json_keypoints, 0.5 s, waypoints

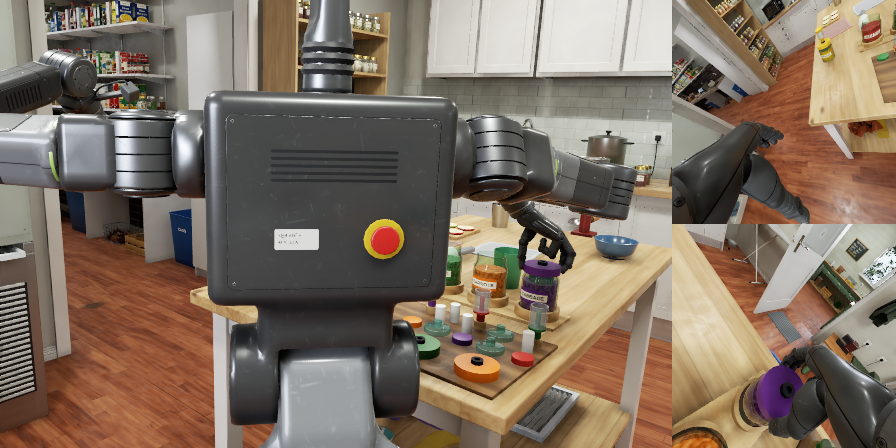R 440 -563 128, 1 -1 -100, -39 -92 1, 71, tips 7 4 124, 26 89 125, 8 91 124, -10 42 56, -22 42 51. L 409 365 320, 0 0 -100, -97 25 0, 96, tips 15 12 123, 21 -106 124, 4 -106 125, -13 -107 122, -28 -104 102. Base. Camera -704 87 480, 97 -14 -21, -14 -99 3
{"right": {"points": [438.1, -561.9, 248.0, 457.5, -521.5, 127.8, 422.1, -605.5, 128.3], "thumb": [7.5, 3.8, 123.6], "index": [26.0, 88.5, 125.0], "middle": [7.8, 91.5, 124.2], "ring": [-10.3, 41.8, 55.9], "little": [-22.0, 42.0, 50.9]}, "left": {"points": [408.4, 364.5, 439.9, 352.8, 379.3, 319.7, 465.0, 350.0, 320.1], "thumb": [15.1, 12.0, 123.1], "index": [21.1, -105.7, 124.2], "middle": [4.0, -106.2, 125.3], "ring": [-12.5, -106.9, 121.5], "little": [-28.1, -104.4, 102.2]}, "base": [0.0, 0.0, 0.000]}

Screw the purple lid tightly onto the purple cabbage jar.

{"right": {"points": [438.5, -564.1, 246.6, 454.3, -529.5, 126.6, 425.7, -600.4, 126.7], "thumb": [16.7, 54.1, 112.9], "index": [22.0, 63.2, 122.4], "middle": [5.5, 66.9, 120.8], "ring": [-10.6, 42.1, 55.8], "little": [-21.5, 41.7, 51.3]}, "left": {"points": [408.7, 363.0, 440.2, 353.2, 378.0, 319.9, 465.4, 348.6, 320.4]}, "base": [0.1, 0.0, 0.000]}
